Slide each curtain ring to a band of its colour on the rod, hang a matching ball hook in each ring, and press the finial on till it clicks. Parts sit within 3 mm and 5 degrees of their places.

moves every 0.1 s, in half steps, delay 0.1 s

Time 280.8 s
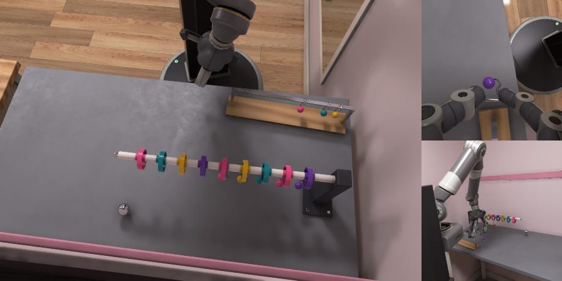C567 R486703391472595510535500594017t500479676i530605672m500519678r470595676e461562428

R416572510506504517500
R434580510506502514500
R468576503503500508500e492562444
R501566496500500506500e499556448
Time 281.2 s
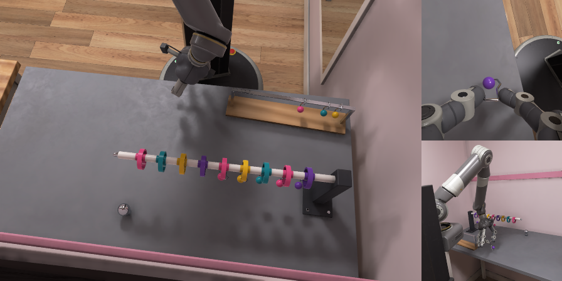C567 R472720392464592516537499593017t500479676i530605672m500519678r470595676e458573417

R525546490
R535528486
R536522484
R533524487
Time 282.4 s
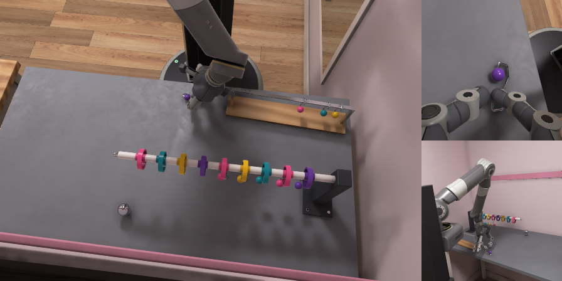C567 R483733388462591515537500593001t500485676i530617664m500509678r470620660e464586404

R499498501t500485500m500519500
Rt500483500i500503497m500520500
R500496500i500505496m500513500
R497494500500502500500
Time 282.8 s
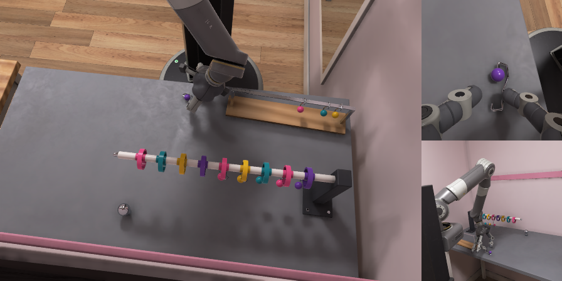C567 R483733388462591515537500593030t500473676i530617663m500526678r470625657e464586404

R493488502503506500500
R490484502507512501500i500505496
R489488503510522501500
R490498505511526499500
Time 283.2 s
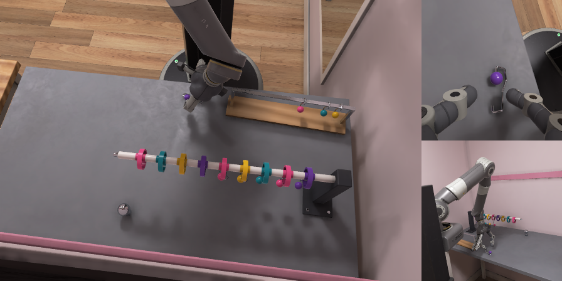C567 R482730388463591521544497590038t500468676i530623659m500529678r470624657e463584405

R492502503511522499500
R493500502508516500500
R497500500504508501500
hold
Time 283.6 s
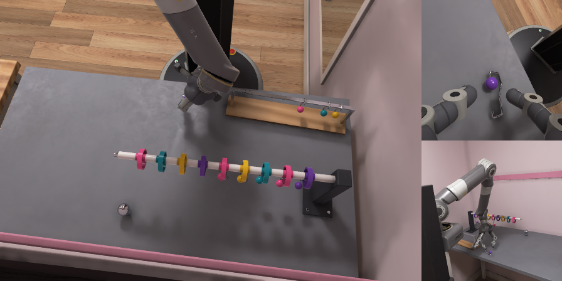C567 R480730389467589533557491582038t500468676i530625657m500530678r470624657e462587405

R500500500
hold
R497504503
R493518507e490514496
R489530512e487524494
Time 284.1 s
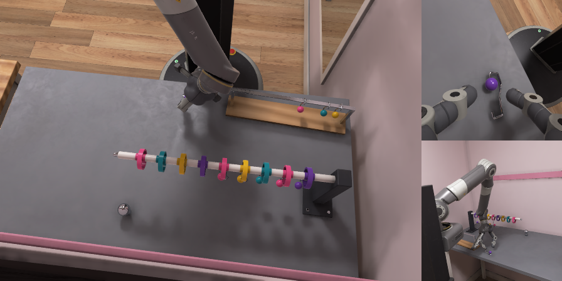C567 R480730389467589533557491582038t500468676i530625657m500530678r470624657e462587404

R486534512e488524492
R489530512
R495516506
hold
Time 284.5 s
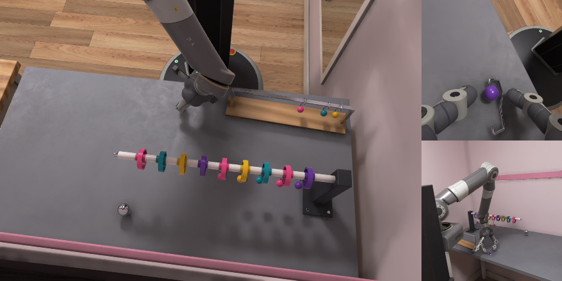C567 R477737392467589533557491582038t500469676i530625657m500530678r470624657e459592403

hold
Rt500505500m500495500
hold
Rt500505500m500495500
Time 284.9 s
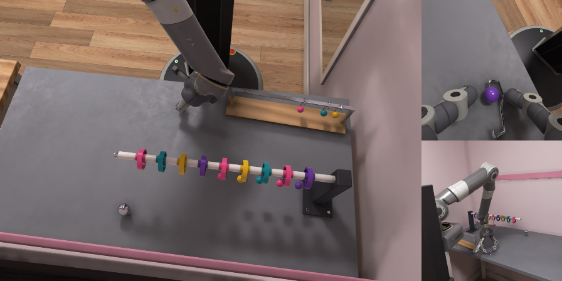C567 R477737392467589532557491582032t500471676i530625657m500526678r470624657e459592403

Rt500505500m500495500
Rt500505500m500495500
Rt500505500m500495500
Rt500505500m500495500
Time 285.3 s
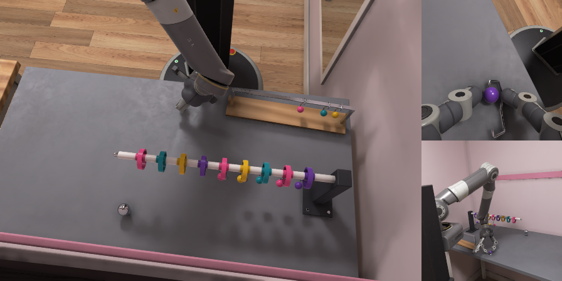C567 R477737392467589532557491582022t500476676i530625657m500521678r470624657e459592403

Rt500505500m500495500
Rt500502500m500498500
Rt500503499i500499501m500494498
Rt500507497i500495504m500488495r500496503
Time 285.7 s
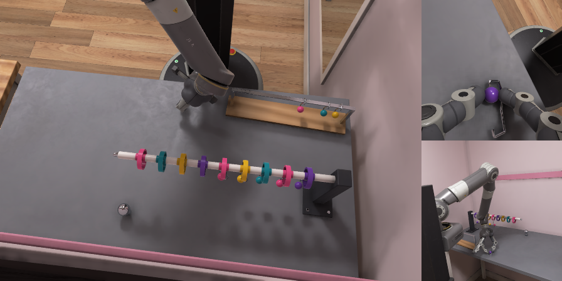C567 R477737392467589533557491582017t500479676i530625657m500519679r470624657e459592403

Rt500510496i500493506m500483493r500493506
R500492500499502499500t500510496i500493506r500493506
R500466497498502496500t500511496i500492506r500492506
R502442491497504492500i500492506r500492506
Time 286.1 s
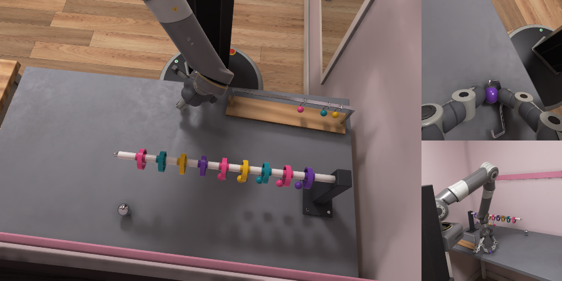C567 R477734392469589532558491581014t500480676i530616664m500517678r470616664e459589405

R509430481492510482500i500492506r500492506e463446558
R510426471489514474500i500492505m500484494r500492505e447448573
R509428470486516471500i500493504r500492505e446454578
R510432468486516471500
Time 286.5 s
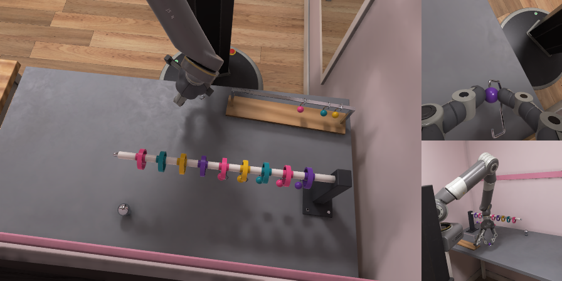C567 R479720387484595527562488577014t500480676i530607671m500517678r470607670e452580415

R511438467486516471500i500495503r500494503
R510442466483516471500i500494503
R508452464482516473500
R508462461479514473500r500496502
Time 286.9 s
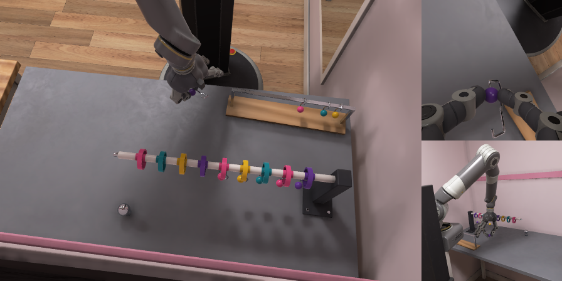C567 R482707380507598516568483571014t500480676i530600674m500517678r470601674e443573431

R511478458478514474500i500496501r500496502e450516549
R509490457475514477500e452524540
R511500456474514479500i500497501r500497501
R512506457475514477500
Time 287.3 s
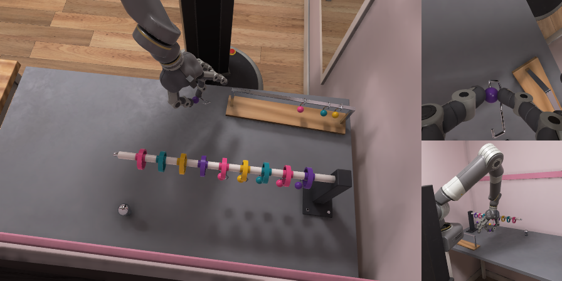C567 R485703368528596494573483566014t500480676i530595676m500517678r470596676e431576443

R514510458475514477500
R514512458473514476500
R516514458475514474500
R516514458476516476500
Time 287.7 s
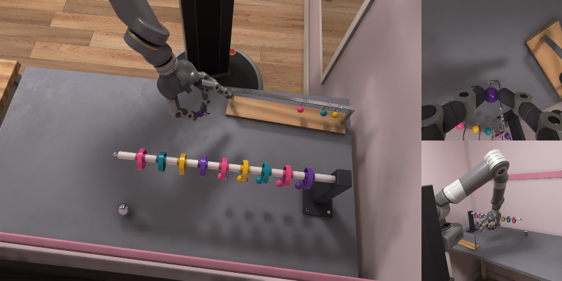C567 R488704360541588475576482562014t500480676i530595676m500517678r470595676e424583446

R515516454475516477500
R516516453472516480500
R513518453472516483500
R513518450471518484500
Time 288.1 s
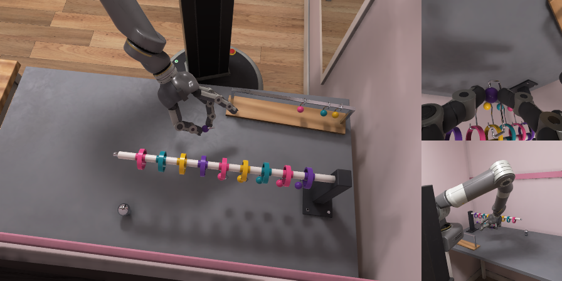C567 R491707349550574454581481556014t500480676i530595676m500517678r470595676e417595448

R512518448470518486500
R512518448471518487500
R510516447471518487500
R510516450471518490500
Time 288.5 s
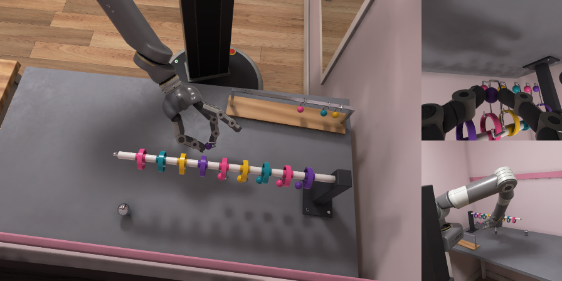C567 R494710335549554431586483548014t500480676i530595676m500517678r470595676e417605439

R508516459477516493500
R506512470483512495500
R504506487
hold
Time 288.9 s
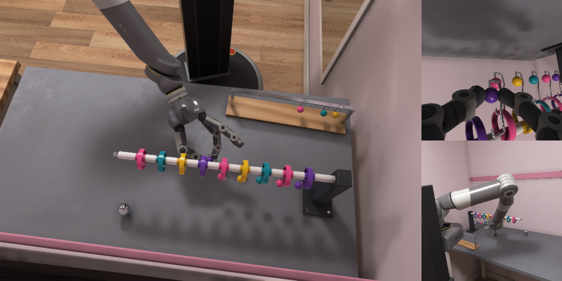C567 R495712328544543421589486542014t500480676i530595676m500517678r470595676e418611434

R501502501
R503502500499500499500
hold
R500500500500500500500
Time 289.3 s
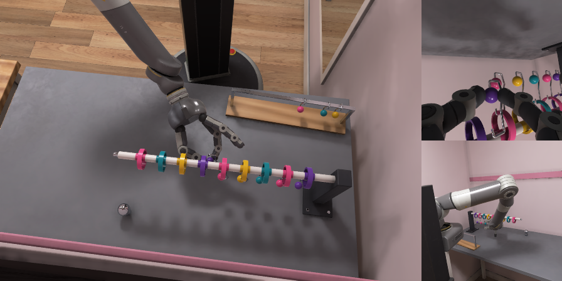C567 R495712328544542421589485542014t500480676i530595676m500517678r470595676e418612433

R500500497
R499500483
R497500470e504510490
R494500465e504510490
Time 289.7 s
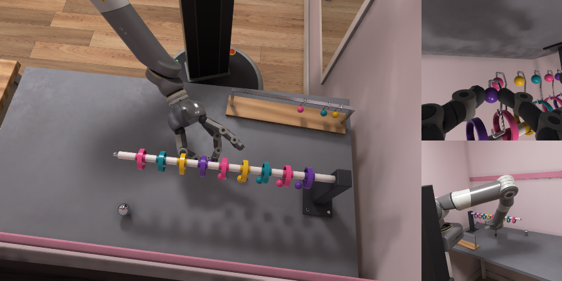C567 R495712324544542421589486542014t500480676i530595676m500517678r470595676e418614432

R494498468e502512491
R490498478499502499500e494514503
R483500489500502497500
R480500498500500497500
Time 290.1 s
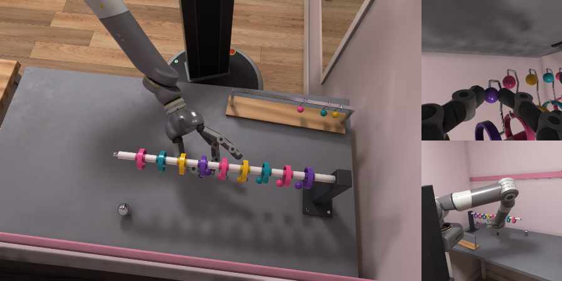C567 R492712319544541420590485542014t500480676i530595676m500517678r470595676e418617432

R483502501498500496500
R489508501500500494500
R492514500500500494500
R499518501498500496500
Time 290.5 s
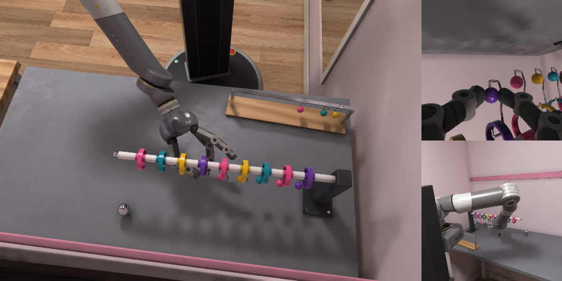C567 R489714319545540420589482542014t500480676i530595676m500517678r470595676e415622436

R501518501498500496500
hold
hold
hold
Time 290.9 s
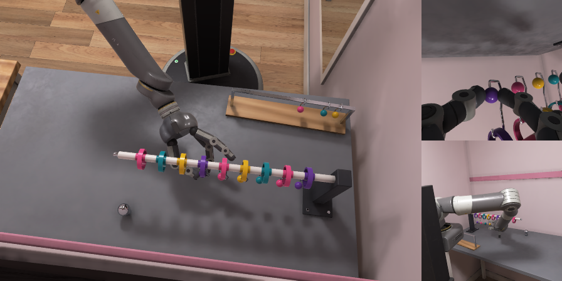C567 R489716319546538420589480542014t500480676i530595676m500517678r470595676e413628438

Rt500510497m500486495r500499500
R500500503t500504499m500493498
Rt500499500m500501500r500501500
R497498506t500498500m500502500r500501500
R491490519t500497500m500503500
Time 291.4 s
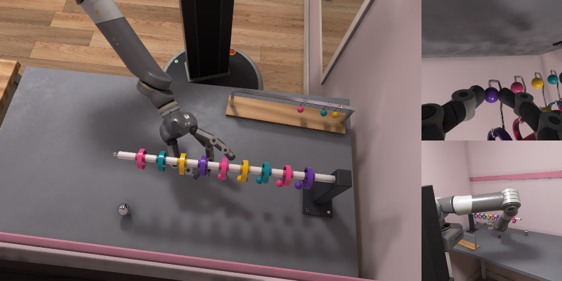C567 R489716320546538420589480542017t500479676i530595676m500519678r470595676e413628438

R489480536503498500500t500496500m500503500
R514472550507488504500t500492500i500511494m500508500r500511494
R551470554515476508500i500520489r500517491
R580470554520468510500i500520488r500519488
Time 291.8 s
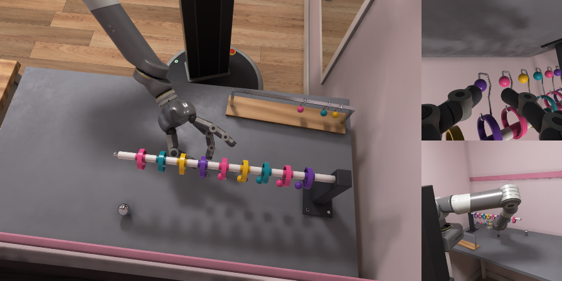C567 R491712329550542425586480547028t500473676i530600673m500524678r470601673e411623443

R597468551522462515500i500517488r500516489
R604470549525460517500i500511491r500513490e516476474
R608474547525462520500i500508494r500509493e530466452
R612480543524462524500r500505496e551452430
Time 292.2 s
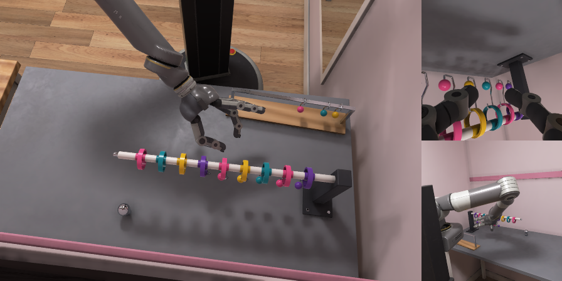C567 R512706341562560449573480565034t500470676i530621660m500528678r470621660e414614441

R612484537524462527500i500502498e570444415
R613488533523464532500e593438404
R615492529519466536500e612440401
R617494529514466538500e613466406
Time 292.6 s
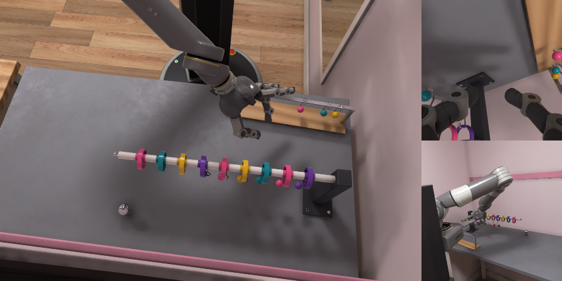C567 R540703350554582480555483582035t500470676i530624657m500528678r470625657e436598417

R617496529512468538500e608504409
R619498530506472538500e609526413
R618500531502474537500e615538418
R612502532499476534500e626522433
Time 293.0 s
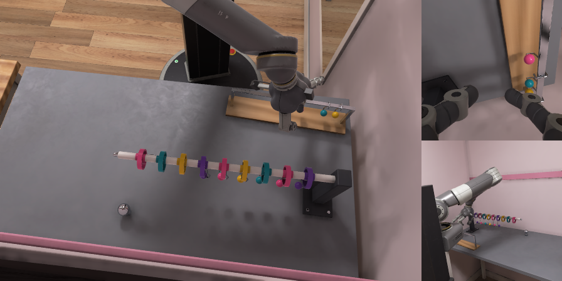C567 R566703357531595495539492592035t500470676i530624657m500528678r470625657e460602398

R605504533496480531500e639496451
R599506536494482530500e649482468
R601506538496482529500e653484480
R594506534496484526500e640492492
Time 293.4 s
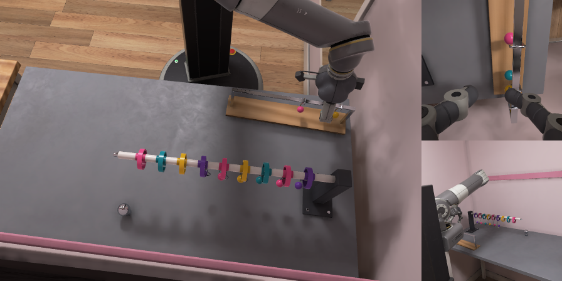C567 R585704364512599496527501596035t500470676i530624657m500528678r470625657e484601391

R575504528494486522500e616498500
R548502519495492514500
R520500510
hold
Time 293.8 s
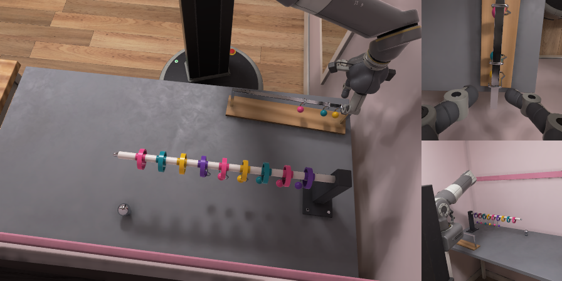C567 R600705369498600493519507598035t500470676i530624657m500528678r470625657e511600390

hold
R499500499
hold
R500504500
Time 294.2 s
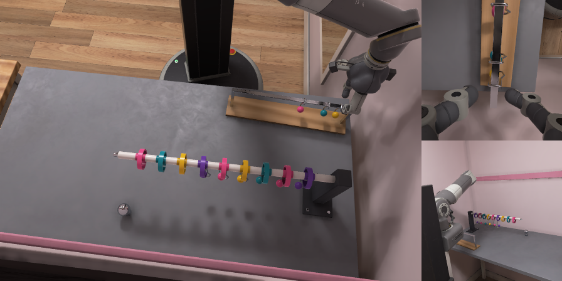C567 R600705369498600493519507598035t500470676i530624657m500528678r470625657e510600390

R500518500
R499532501
R497538500500498500500
R497536500
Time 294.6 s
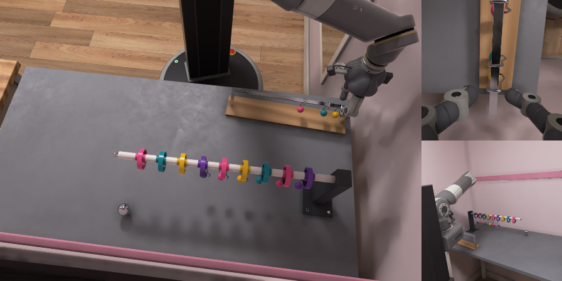C567 R599710369498600493519507598035t500470676i530624657m500528678r470625657e511602389

R499522501
R500506500
hold
R500500500
Rt500505500m500495500e494508497
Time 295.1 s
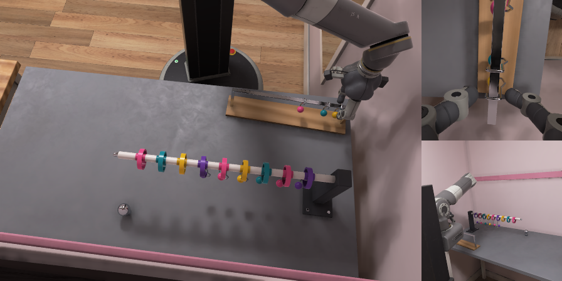C567 R599714369498600493518507598035t500470676i530624657m500528678r470625657e511605389

Rt500506500m500494500
hold
Rt500506500m500494500
Rt500506500m500494500
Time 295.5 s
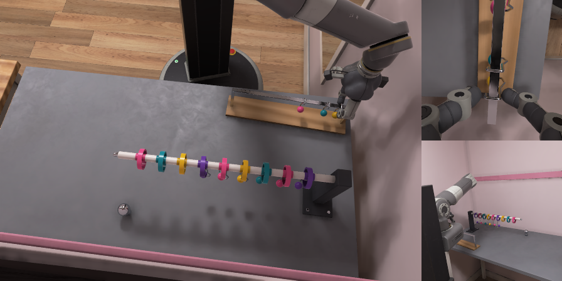C567 R599714369498600493518507598025t500475676i530624657m500523678r470625657e511606388

Rt500506500m500498500
Rt500502499m500497498
Rt500504498i500498502m500492497r500498501
Rt500506497i500495504m500487495r500494505
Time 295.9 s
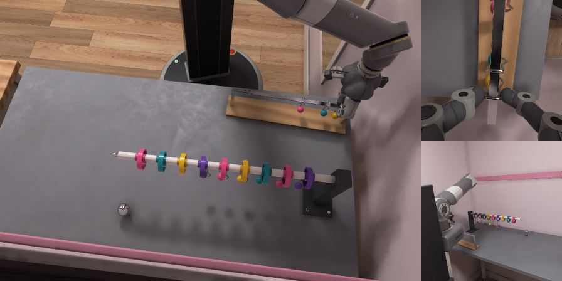C567 R599714369498600493518507598020t500478676i530624657m500521678r470624657e511606388

Rt500507497i500492506m500486495r500493506
R500496500501500499500i500492506r500492506
R499482499508500497500i500492506r500492506
R499466501517500496500i500492505r500492506
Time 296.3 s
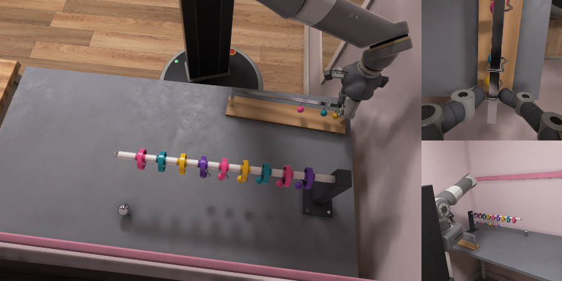C567 R599713369499600494518506598018t500479676i530616663m500520678r470615665e511606388

R502466513524500497500i500492505r500492505
R505470524527500497500i500493505r500492505
R505456521520500496500i500495504r500492505
R501432511513500498500i500494504r500492504e487480505
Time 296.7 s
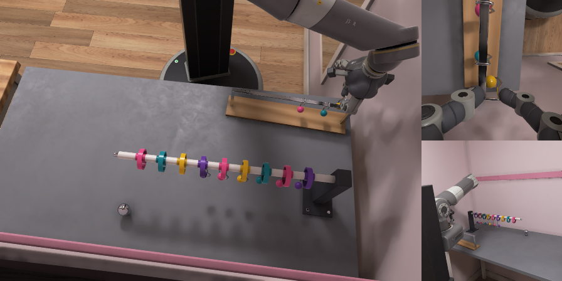C567 R600704373502599513518487598018t500479675i530607670m500520678r470605671e507605388

R496416504i500492504e488466510
R487420496500498500500i500492504r500496502e484456515
R448448483494490503500i500493504r500495502e461462513
R408480470490482508500e437474510
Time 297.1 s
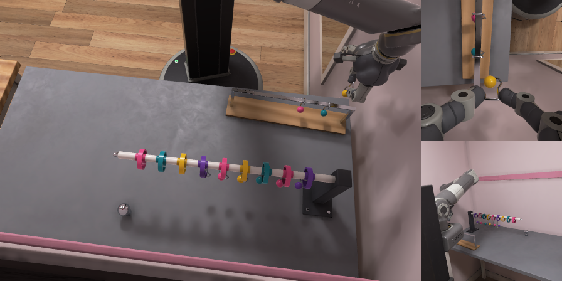C567 R597689373502599514516486598018t500479675i530599674m500520678r470599675e504599390

R388500466488480510500e430482509
R385508469488482513500e433484512
R386510474489482517500e440482516
R386512477491482519500e446482518
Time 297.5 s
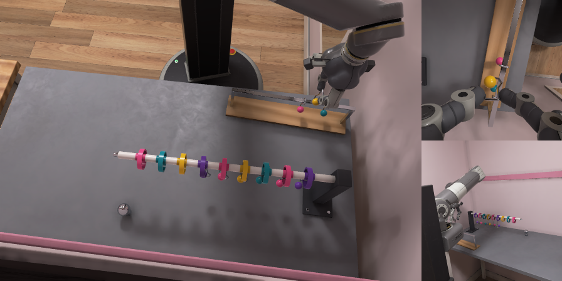C567 R573689366493600504502496600018t500479675i530596676m500520678r470595676e489594393

R384512478490484520500e450482519
R383514480490484523500e456482519
R383514483491484524500e458484519
R385518484491486524500e460488517
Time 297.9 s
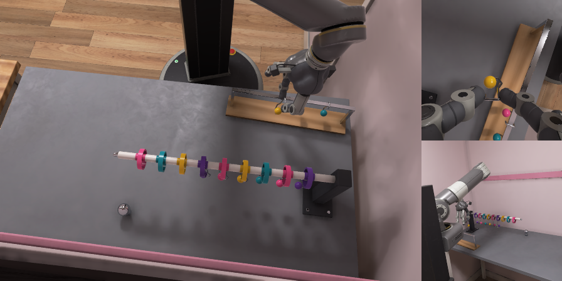C567 R546692361478597495489503599018t500479675i530596676m500520678r470595676e477590397

R385522484493484523500e457496518
R386528483495480520500e448506518
R389536480496476516500e436520517
R391544480496472513500e427534518
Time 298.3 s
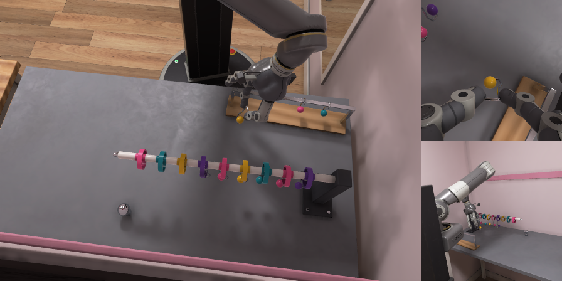C567 R520697357464592486474505597018t500479675i530596676m500520678r470595676e465590401

R396552478500468508500e418548522
R400560476503464506500e411560530
R408568476504464501500e410574534
R423572478506466500500e417580535
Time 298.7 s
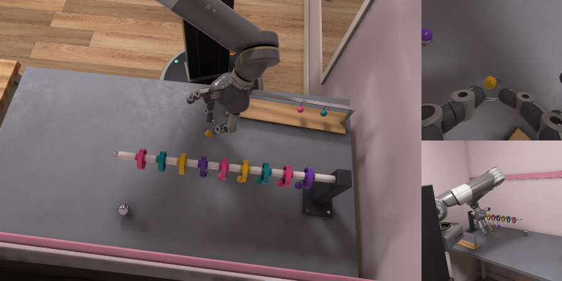C567 R497709352464590478450501587018t500479675i530596676m500520678r470595676e447600407

R457572491504476498500e450570519
R493566505e486552498
R519548515e504532487
R529530521500498500500e516518482
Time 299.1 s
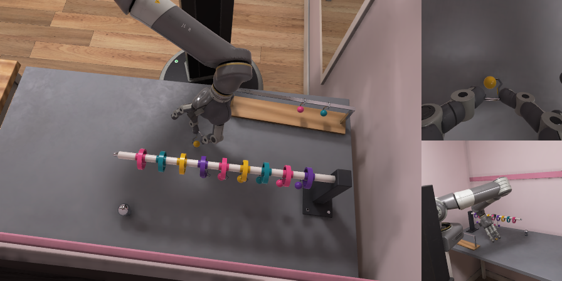C567 R491725351468591475439500579018t500479675i530596676m500520678r470595676e436616410

R529522521e515514484
R528524523
R526528521
R522526517
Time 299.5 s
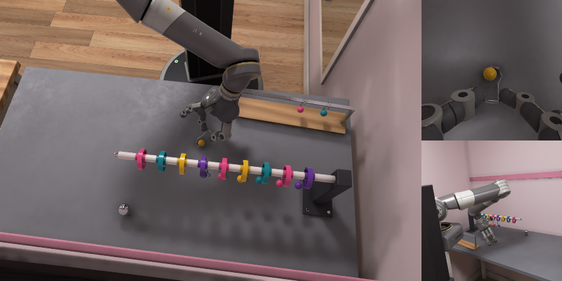C567 R497731356468591475438500578017t500479675i530596676m500519678r470595676e440619406

R513516509t500506498i500499500m500490497
Rt500503499i500501500m500496499r500501500
Rt500502500i500503499m500500501r500503499
Rt500499502i500530481m500503503r500530481
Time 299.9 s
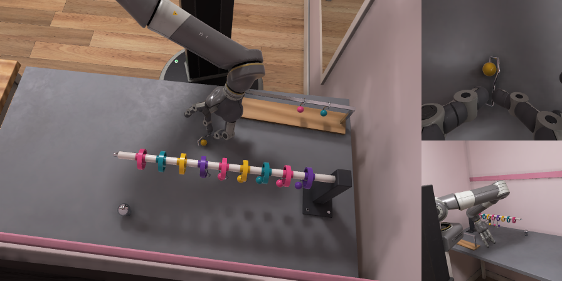C567 R499733357468591475438500578004t500484674i530596676m500511675r470596676e441620405

Rt500501502m500500503
Rt500502502m500499502
Rt500504501m500496501
Rt500497500m500505500
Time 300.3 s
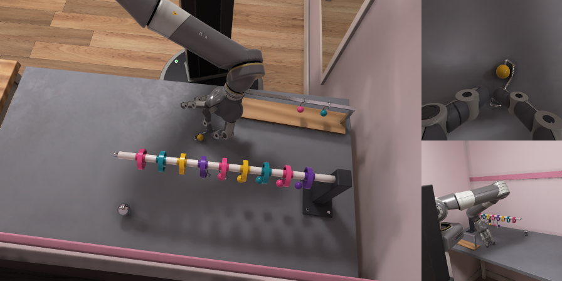C567 R499733357468591475438500579004t500484676i530624658m500511678r470624658e441620405

Rt500488500m500514500
R500498500t500483500m500519500
Rm500514500
R499496499
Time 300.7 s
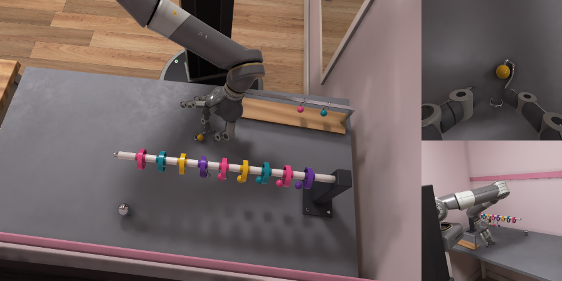C567 R499732357468591475438500578028t500474676i530625657m500525678r470625657e441620405

R494490497500506503500
R493482496502512504500
R493486493505518507500
R491496492505526510500e539486476
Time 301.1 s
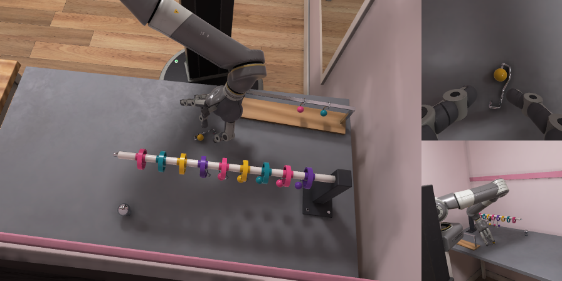C567 R497730356463591480445497583038t500468676i530625657m500529678r470625657e444616403

R492500490505524510500e539494476
R494500495503518508500e530496482
R496500499503510506500
R500500500501504501500
